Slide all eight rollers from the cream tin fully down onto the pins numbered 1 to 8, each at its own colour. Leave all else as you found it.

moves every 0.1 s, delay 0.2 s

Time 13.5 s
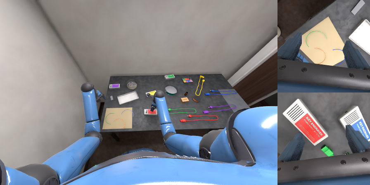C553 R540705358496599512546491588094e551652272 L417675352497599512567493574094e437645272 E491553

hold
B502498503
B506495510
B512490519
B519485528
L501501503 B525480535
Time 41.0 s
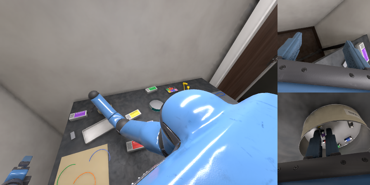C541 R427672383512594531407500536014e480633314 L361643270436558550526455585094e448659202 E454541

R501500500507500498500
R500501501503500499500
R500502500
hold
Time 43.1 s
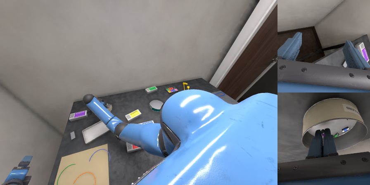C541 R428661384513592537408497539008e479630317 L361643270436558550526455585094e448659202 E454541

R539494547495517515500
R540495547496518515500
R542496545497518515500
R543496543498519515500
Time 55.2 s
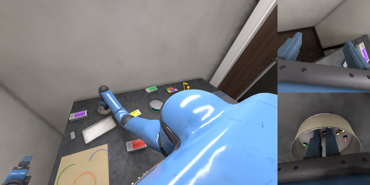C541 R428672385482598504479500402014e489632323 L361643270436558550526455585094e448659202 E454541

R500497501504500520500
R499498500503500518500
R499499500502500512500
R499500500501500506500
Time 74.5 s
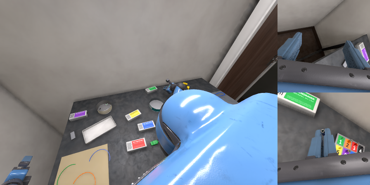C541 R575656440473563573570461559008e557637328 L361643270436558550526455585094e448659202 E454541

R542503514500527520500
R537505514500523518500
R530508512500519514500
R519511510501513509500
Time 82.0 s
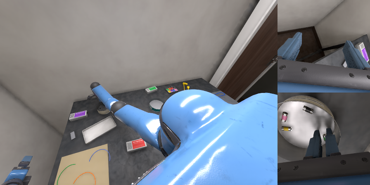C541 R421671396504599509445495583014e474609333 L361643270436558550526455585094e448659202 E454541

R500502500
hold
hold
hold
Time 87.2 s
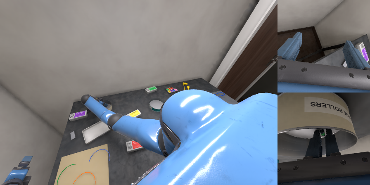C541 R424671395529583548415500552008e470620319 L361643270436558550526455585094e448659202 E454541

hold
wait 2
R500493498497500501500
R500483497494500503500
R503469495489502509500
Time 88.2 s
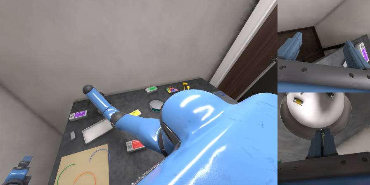C541 R429656394515594529419495558008e477622325 L361643270436558550526455585094e448659202 E454541

R558497521497516513500
R558498521498516512500
R558497521498517512500
R557497520499518513500
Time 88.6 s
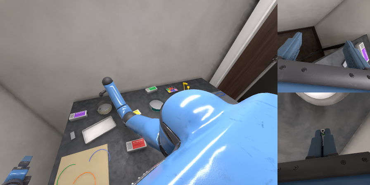C541 R454654403501597522438483576008e494631329 L361643270436558550526455585094e448659202 E454541

R557498520499518514500
R557499521500518514500
R558500521500519514500
R557500520500519514500
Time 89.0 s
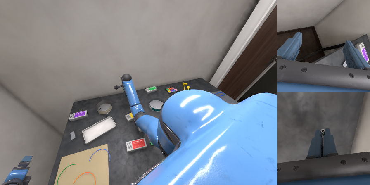C541 R480654412486596522466474590008e510635332 L361643270436558550526455585094e448659202 E454541

R557499520500519514500
R558500521501519514500
R558501521501520514500
R557501521502521514500
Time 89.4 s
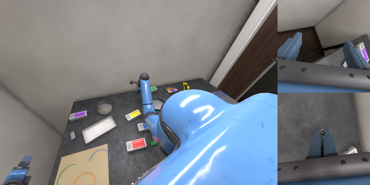C541 R506654421473592529500470595008e526637334 L361643270436558550526455585094e448659202 E454541

R557500521503521515500
R557501520502521515500
R557502521502521515500
R556502521503522515500
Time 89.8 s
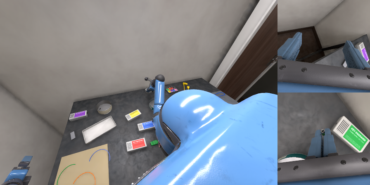C541 R531654431464584541537472589008e540636334 L361643270436558550526455585094e448659202 E454541

R556502521504522515500
R556503522505522515500
R555504522505522515500
R555504522505522515500
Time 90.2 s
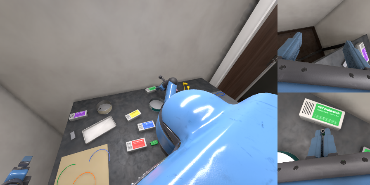C541 R556655440461572558569481570008e552633334 L361643270436558550526455585094e448659202 E454541

R553504522505522514500
R546507520504519512500
R535510518504515510500
R521511513503509506500
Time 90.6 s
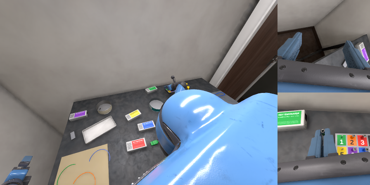C541 R579658450468560573590496543008e562628335 L361643270436558550526455585094e448659202 E454541

R508510508501504502500
R501507503500502500500
R499503501
hold
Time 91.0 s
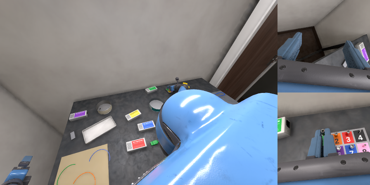C541 R585662453471556578594500534008e564624337 L361643270436558550526455585094e448659202 E454541

R499500500
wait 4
R500500500
R500502500
R500503500
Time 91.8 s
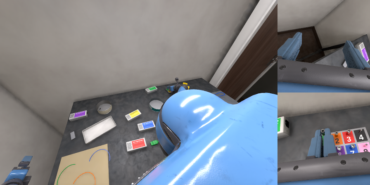C541 R585663453471556578594500534008e564624337 L361643270436558550526455585094e448659202 E454541

R500503500499500500500
R500503501
R499503500
R499504500
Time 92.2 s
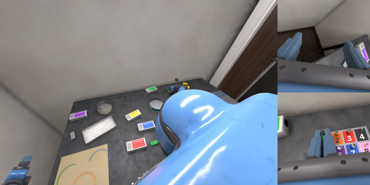C541 R585664454471557577594500535008e564623338 L361643270436558550526455585094e448659202 E454541

R500504500
R500504500
R500505500
R500503500
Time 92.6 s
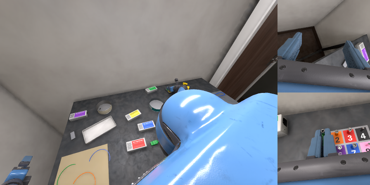C541 R585666454471557577594500535008e564623338 L361643270436558550526455585094e448659202 E454541

hold
hold
R500499500500500500510
R500500500500500500506
hold
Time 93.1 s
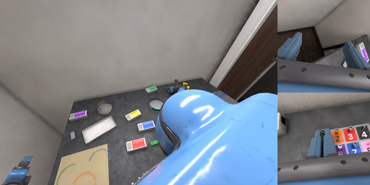C541 R585667454471557577594500534008e565623338 L361643270436558550526455585094e448659202 E454541

hold
hold
hold
R500498499
R500491499
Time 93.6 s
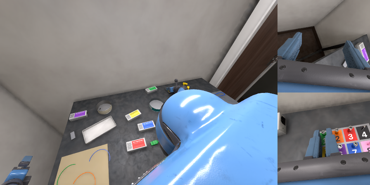C541 R585667454471557577594500534014e565623338 L361643270436558550526455585094e448659202 E454541

R497483499500498499500
R482477498500493496500
R465476497500487492500
R451483498500482489500
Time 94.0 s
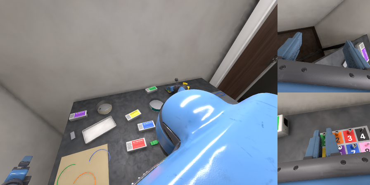C541 R584662453470557577593499537014e563625337 L361643270436558550526455585094e448659202 E454541

R443492500499479487500
R440497501499479487500
R440497501500478487500
R439497500500478487500
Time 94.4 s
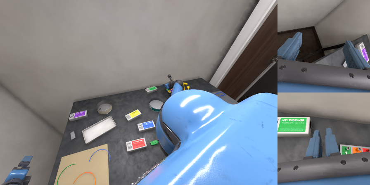C541 R561656453461564566578484561014e554626340 L361643270436558550526455585094e448659202 E454541

R439496499500478486500
R440496495500477486500
R440497490500476487500
R441498485501475488500
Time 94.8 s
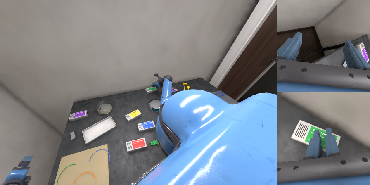C541 R534655453456573552548470583014e543624345 L361643270436558550526455585094e448659202 E454541

R442498483502474488500
R442498482502474487500
R442498481501475487500
R442498479501474488500
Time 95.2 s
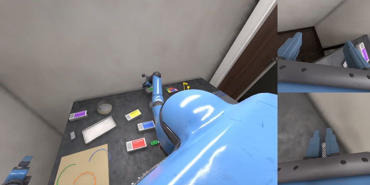C541 R508654446454581536507463593014e531623347 L361643270436558550526455585094e448659202 E454541

R443498477502473488500
R445499472502472488500
R447500468502472488500
R448500466502472488500
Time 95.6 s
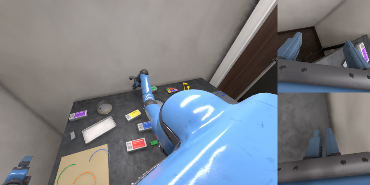C541 R482653436459589520462463585014e517620348 L361643270436558550526455585094e448659202 E454541

R449501465502471489500
R450501464502471489500
R452502462502471489500
R455503459501471489500
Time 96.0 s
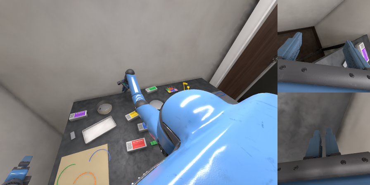C541 R459654421470595508424471558014e502619344 L361643270436558550526455585094e448659202 E454541

R458504455501471489500
R460504454501471489500
R462505455501471490500
R466504460501475491500
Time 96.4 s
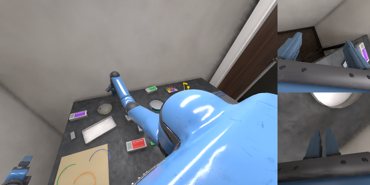C541 R439655402485599500403485517014e488619337 L361643270436558550526455585094e448659202 E454541

R473503466500480493500
R482502477500486495500
R490502486500491497500
R495500494
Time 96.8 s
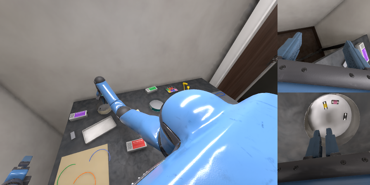C541 R426657386498600498402498482014e479618330 L361643270436558550526455585094e448659202 E454541

hold
hold
hold
R500506498
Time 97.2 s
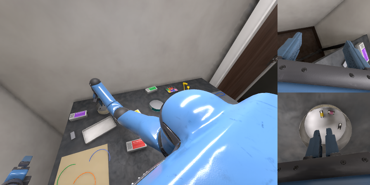C541 R424657384500600498403500477014e477618329 L361643270436558550526455585094e448659202 E454541

R501514496501500500500
R502520494
R502522493501500500500
R501521494
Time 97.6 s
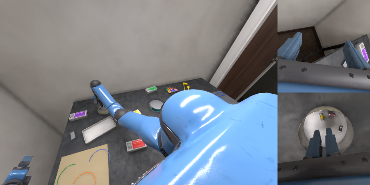C541 R424663382500600499403500477014e478621327 L361643270436558550526455585094e448659202 E454541

R501518496
R501513498
R500509499500501501500
R500506500
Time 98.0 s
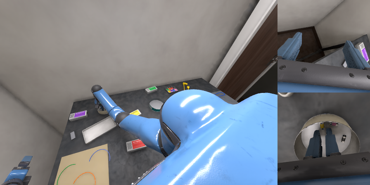C541 R425671380501600499403500477014e480625325 L361643270436558550526455585094e448659202 E454541

R501504500
R500502500
hold
hold
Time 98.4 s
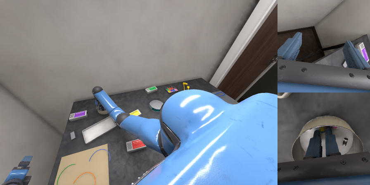C541 R424673380500600499403500478014e480625324 L361643270436558550526455585094e448659202 E454541

hold
R500499500501500500486
hold
hold
R501500500
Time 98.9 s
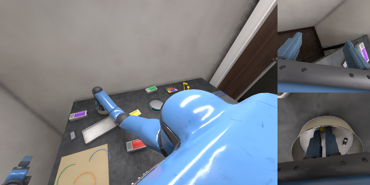C541 R424673380500600500403500478012e480626324 L361643270436558550526455585094e448659202 E454541

hold
hold
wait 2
R499496502
R497493505
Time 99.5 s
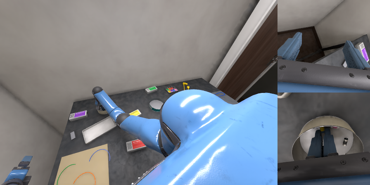C541 R425673380500600500403500478008e481626324 L361643270436558550526455585094e448659202 E454541

R495492510
R493494514
R493499514
R493504512
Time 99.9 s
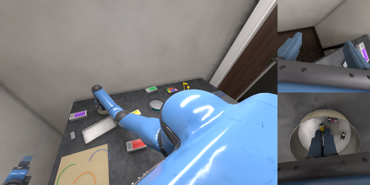C541 R422670385500600500403500478008e478620328 L361643270436558550526455585094e448659202 E454541

R496506507500500500500
R499505502
R500503500
hold
